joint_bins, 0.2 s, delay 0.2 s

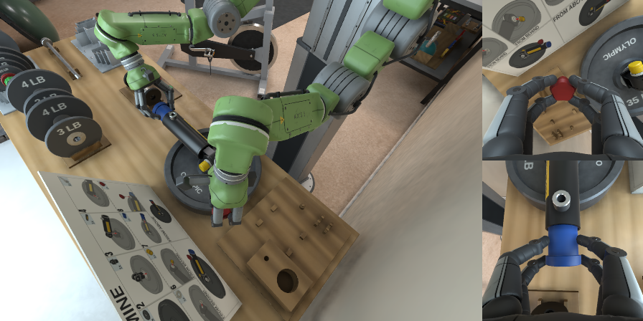R joints 14 -1 38 60 85 -142 38, 466 -173 74, -14 51 -85, 98 20 -5, 38, tips 18 -26 146, 18 28 146, -18 33 146, -18 -31 146. L joints 7 -17 62 69 50 -135 108, 500 252 163, 13 3 -99, -42 -90 -8, 17, tips 19 16 145, 18 -16 145, -18 -16 145, -18 17 145. Torso joints 797. Base. Camera 596 405 653, -35 -41 -84, -82 56 7

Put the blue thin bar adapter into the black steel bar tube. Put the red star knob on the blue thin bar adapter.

127 127 128 129 127 129 128 47 128 128 128 128 128 128 128 128 128 128 128 128 128 128 128 128 128 128 128 4 128 128 128 128 128 128 128 128 128 128 128 128 128 128 128 128
